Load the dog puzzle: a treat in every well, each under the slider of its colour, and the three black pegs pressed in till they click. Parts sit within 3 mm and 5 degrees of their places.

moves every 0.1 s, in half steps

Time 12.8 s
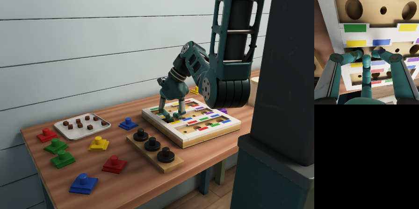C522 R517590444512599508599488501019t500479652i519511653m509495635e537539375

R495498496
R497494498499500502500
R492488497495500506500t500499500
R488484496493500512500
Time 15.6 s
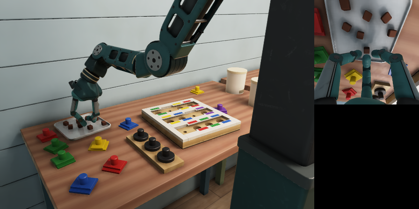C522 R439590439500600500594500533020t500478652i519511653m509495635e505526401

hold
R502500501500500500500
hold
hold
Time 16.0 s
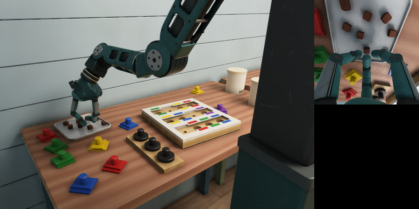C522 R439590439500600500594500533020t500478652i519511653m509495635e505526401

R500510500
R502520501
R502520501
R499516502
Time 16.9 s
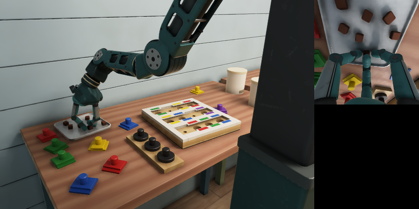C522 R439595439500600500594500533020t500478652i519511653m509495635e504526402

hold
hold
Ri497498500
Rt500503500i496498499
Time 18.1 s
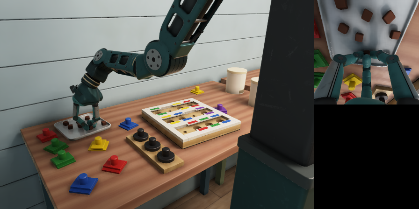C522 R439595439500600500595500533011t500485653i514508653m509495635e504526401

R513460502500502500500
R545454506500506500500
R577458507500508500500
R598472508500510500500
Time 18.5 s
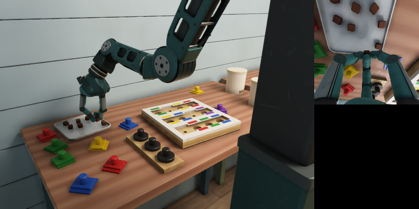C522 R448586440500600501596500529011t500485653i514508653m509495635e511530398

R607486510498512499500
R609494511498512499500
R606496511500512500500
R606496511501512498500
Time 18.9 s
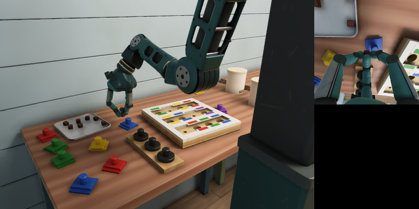C522 R472583443499600500598501520011t500485652i514508653m509495635e525535391

R605496513500512497500
R606496511500512497500
R606496511500512497500
R606496511500512500500
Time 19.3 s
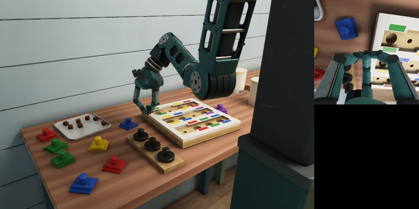C522 R495582446500600500599500511011t500485652i514508653m509495635e533537386

R604498510500510500500
R603500512500510497500
R599504511500510497500
R577514510500508497500
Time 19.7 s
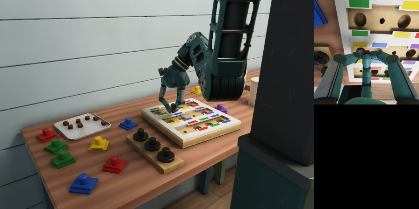C522 R517582448499600501600501503011t500485652i514508653m509495635e537538384

R550520507
R522514504501502498500
hold
hold
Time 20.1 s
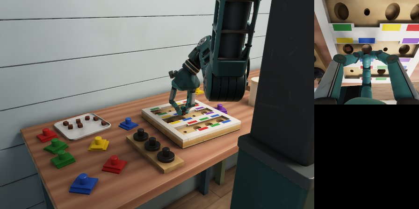C522 R524585449500600501600500501011t500485652i514508653m509495635e538538384

R500500500
R500502500
R502510501
R499520502498500499500
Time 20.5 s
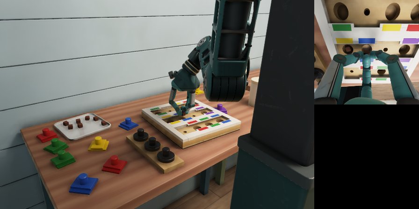C522 R524586449500600501600500501011t500485652i514508653m509495635e538538383

R499522502
R500516500
R500508500
R500504500
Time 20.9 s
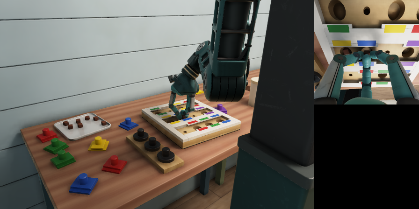C522 R524590449500600500600500501011t500485652i514508653m509495635e538538384

hold
hold
Rt500493500i504502500
Rt500488499i507504500
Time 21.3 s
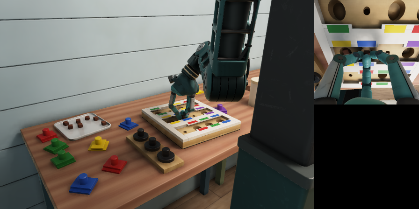C522 R524590449500600500600500501012t500483652i514508653m509495635e538538384

Rt500485499i510506500
Rt500493500i505503500
Rt500503501i499500500
Rt500507501
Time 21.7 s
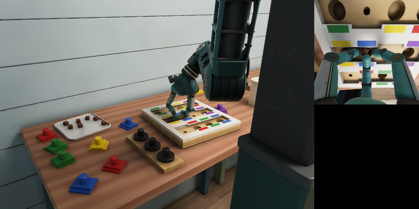C522 R524590449500600500600500501025t500472652i521512653m509495635e538538384

Rt500506500
hold
hold
R505500504504500495500
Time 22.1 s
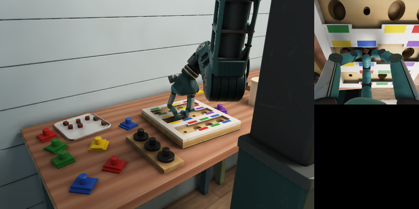C522 R524590449500600500600500501020t500478652i519511653m509495635e538538384

R511498508507500488500
R513498510509500484500
R513498510509500484500
R508502506
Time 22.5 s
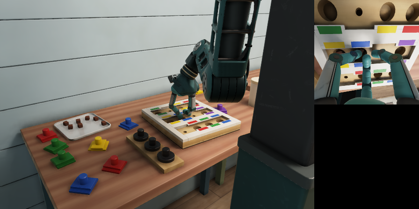C522 R527589451510599506599489501019t500478652i519511653m509495635e538538382

R502506501502500497500
R502504497
R505502494
R504498495t500500501
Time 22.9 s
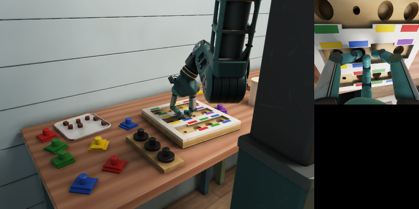C522 R527590451512599507599488501019t500479652i519511653m509495635e538538381

R501494498499500502500t500501501
R493488500495500506500
R485484496493500512500t500500499
R485486494491500516500t500499500
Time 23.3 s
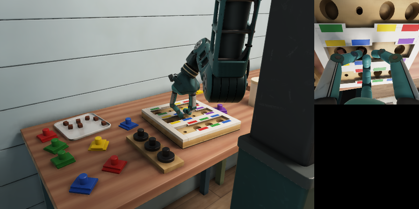C522 R526588450507600504600493501018t500479653i519511653m509495635e538538382

R486490492491500516500t500499500
R491494496
R498498499498500503500
hold
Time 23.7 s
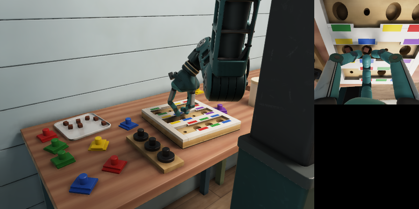C522 R524586449500600500600500501019t500478653i519511653m509495635e538538384

R500500500
R494498501
R479494502502502501500
R458492503502504501500
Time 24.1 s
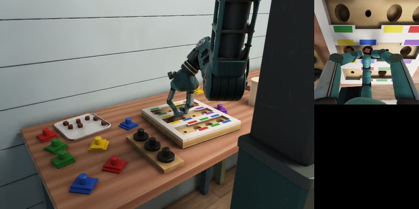C522 R522586449499600500600501501019t500478653i519511653m509495635e538538384

R428496506502506501500
R403498510504508501500
R392502512504510501500
R390504511505512504500
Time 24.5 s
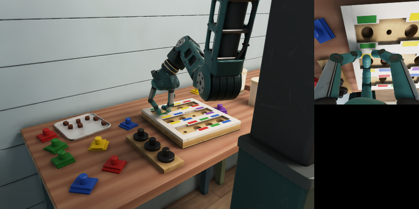C522 R503585451499600502600501495019t500478653i519511653m509495635e535538385

R392504512505512504500
R392504512505512504500
R390504511505512504500
R390504511506512505500
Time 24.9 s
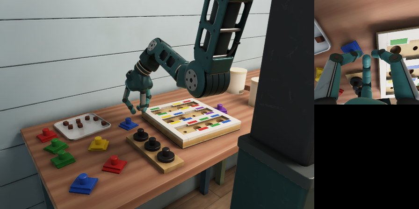C522 R479586453498600506599503486019t500478653i519511653m509495635e528536390

R390504511508512503500
R392504512506512502500
R392504512505512504500
R392504512505512504500
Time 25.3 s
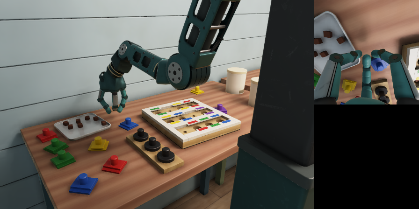C522 R455587456497599510597505477019t500478653i519511653m509495635e517532396

R392506512506510502500
R397508511506508502500
R420510508503508502500
R444512505502506501500
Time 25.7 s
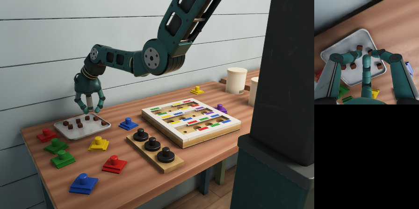C522 R434589458497599513595506471019t500478653i519511653m509495635e502524402

R472510504
hold
hold
hold
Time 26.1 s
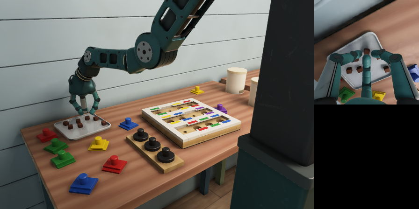C522 R430590458497599514595507470019t500478653i519511653m509495635e498522404

R501510498
R501520498502498501500
R500522500
R502518501500500500500
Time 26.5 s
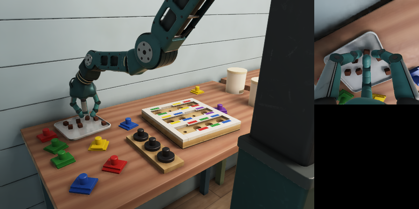C522 R430594458497599514595507471019t500478653i519511653m509495635e498522404

hold
R500502500
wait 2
Rt500506500i495497500
hold
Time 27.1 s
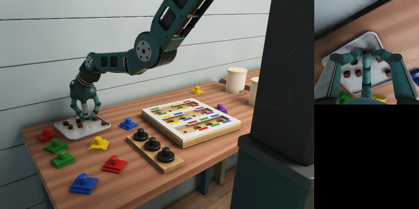C522 R430595458497599514595507470018t500480653i518510653m509495635e498521404

hold
Ri497498499
Rt500503499i496497499
Ri494497498
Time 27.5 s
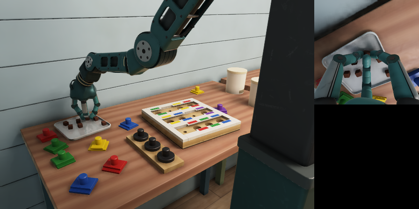C522 R430595458497599514595507470013t500483653i515509653m509495635e498521404

Rt500504498i493496497
Rt500505497i493496497
Rt500506497i492496496
Rt500506497
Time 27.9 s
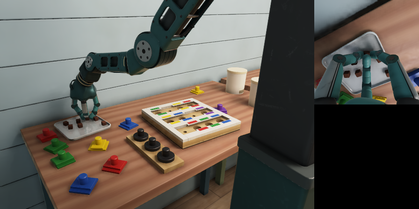C522 R430595458497599514595507470011t500484652i514508653m509495635e498521404

hold
hold
R504480501
R512462501500498500500
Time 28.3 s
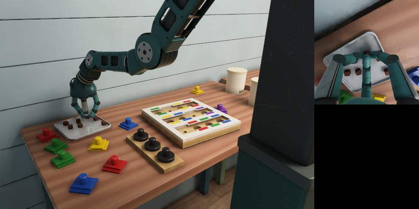C522 R431592458497599514595508471011t500484652i514508653m509495635e498522404

R542456507497494500500
R573460512496492499500
R592474516496492499500
R600490517497492498500
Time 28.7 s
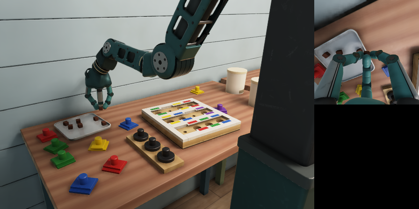C522 R447585461496599512597507476011t500484652i514508653m509495635e509528401

R601498518497490498500
R601500518495490496500
R601500518494490498500
R601500518494490498500
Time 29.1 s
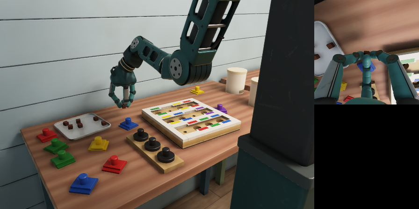C522 R469585465496600508598505483011t500484652i514508653m509495635e520532400

R601500518495490496500
R600498517495490496500
R601500515495490496500
R601500518497490498500
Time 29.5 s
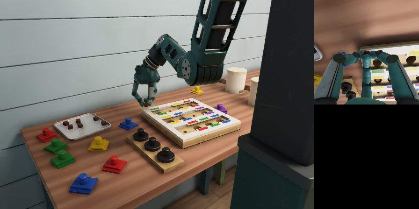C522 R491585468497600505600503491011t500484652i514508653m509495635e528533401

R601498518497490498500
R601498518495490496500
R601500518495490496500
R597502517497492498500
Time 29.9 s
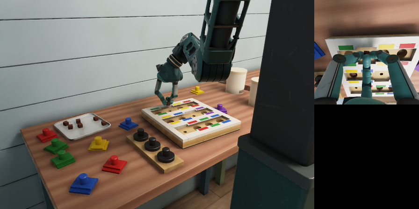C522 R513584472498600502600502498011t500484652i514508653m509495635e535532405

R584504515497494498500
R564506510497496498500
R535510506
R512514501
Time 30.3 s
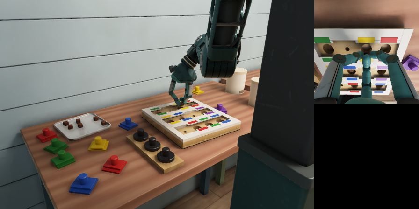C522 R525586474499600500600501501011t500484652i514508653m509495635e540530408

R500516500
R497516500
R497512500
R500510500
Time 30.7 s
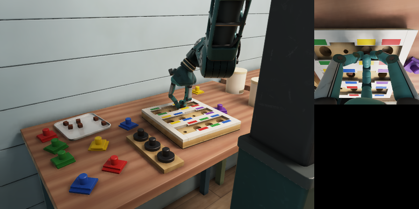C522 R525589474499600500600501500011t500484652i514508653m509495635e540530408

R500506500
hold
Rt500500501i500500499
hold
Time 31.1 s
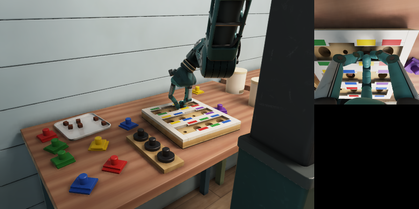C522 R525590474499600500600501500012t500483653i515509653m509495635e540530408

Rt500493500i504502500
Rt500489498i505503500
Rt500488497i506503500
Rt500497499i502501500
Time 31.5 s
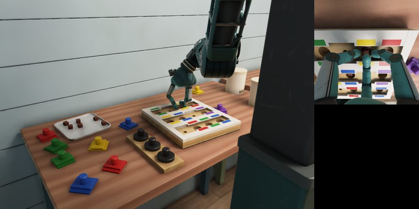C522 R525590474499600500600501500024t500473651i520511652m509495635e540530408

Rt500503501i499500500
Rt500506501
Rt500504501
hold
hold
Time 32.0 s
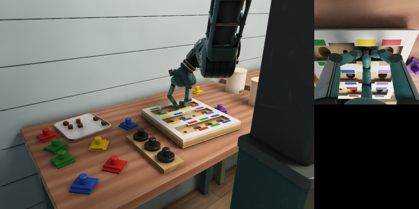C522 R525590474499600500600501500019t500478652i519511652m509495635e540530408

hold
R507498500503498492500
R515498504508498486500
R518498503510500483500
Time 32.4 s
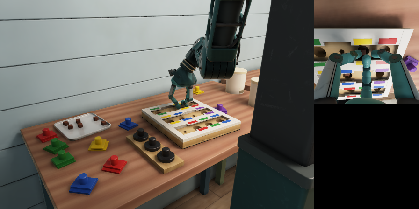C522 R527590475506600504600494501019t500478652i518511652m509495635e539531407

R515498504509502484500
R509502502504500491500
R502506501
R496506505
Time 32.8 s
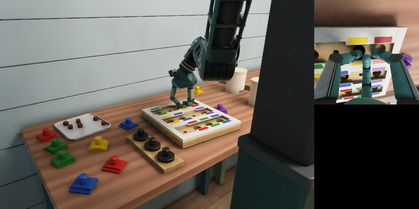C522 R529590476512599507599488501018t500479652i518511652m509495635e538532405

R494502508
R496498505
R499494502
R494488498498500506500
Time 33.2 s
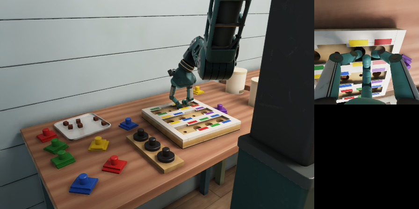C522 R528589476511599507599489501019t500479652i518511652m509495635e538531406

R488484493493500512500
R485484494491500516500
R486488495491500516500
R491494496
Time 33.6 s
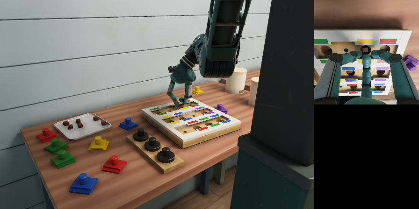C522 R525586475501600501600499501019t500478652i518511652m509495635e539530408

R497500498498500503500
R498500499
hold
R497498500
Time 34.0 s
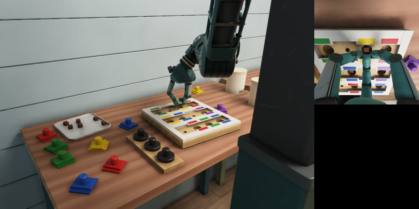C522 R524586475500600500600500501019t500478652i518511652m509495635e539530409

R481496496
R460492490502502501500
R432494484
R408500479503504502500
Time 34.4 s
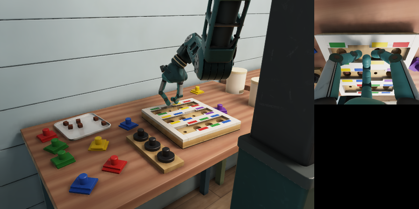C522 R513585472500600501600500500019t500478652i518511652m509495635e536531406

R398502477503504502500
R395504474503504502500
R395504477505504504500
R396504475505504504500
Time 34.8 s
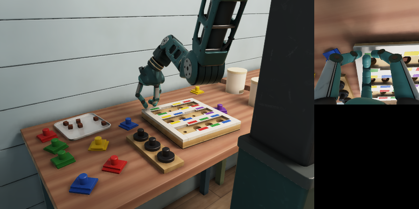C522 R490586467498600504600502497019t500478652i518511652m509495635e529533401

R396504475505504504500
R396504475505504504500
R398502477505504504500
R395504477503504502500
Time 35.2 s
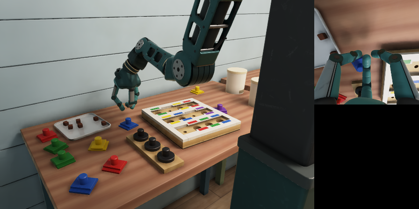C522 R467587461497600507600504494019t500478652i518511652m509495635e522532399

R396504475503504502500
R396502475505504504500
R396504475505504504500
R397504478505504504500
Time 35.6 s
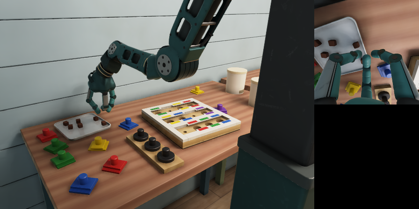C522 R445588456496599510599505491019t500478652i518511652m509495635e511529400

R397504478
R402506477503502502500
R422510482503502502500
R450512487503502502500
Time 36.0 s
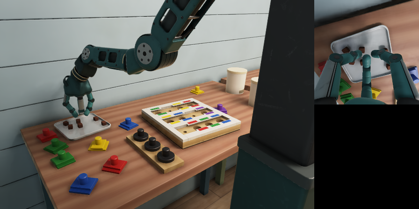C522 R426590452495599513599506489019t500478652i518511652m509495635e498522402

R475508494
hold
hold
hold
